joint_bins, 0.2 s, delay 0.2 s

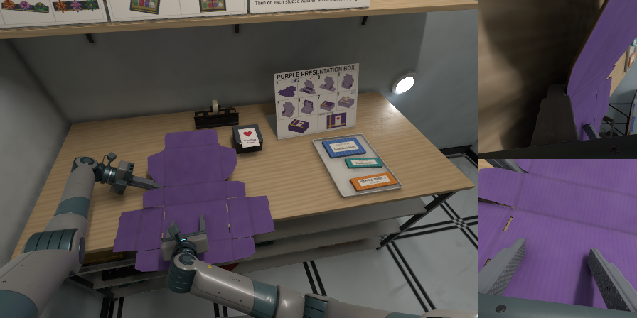R joints 12 -2 -69 93 -37 -73 65, 500 152 820, 80 12 -59, 15 -99 0, 90. L joints 35 20 0 44 71 -95 -6, 650 267 827, 3 -83 -55, 18 -54 82, 0. Torso joints 854. Base. Camera 131 -2 1576, 65 -5 -76, -7 -100 0

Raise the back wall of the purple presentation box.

128 128 128 128 128 128 128 179 106 129 136 168 133 130 131 0 128 128 128 128
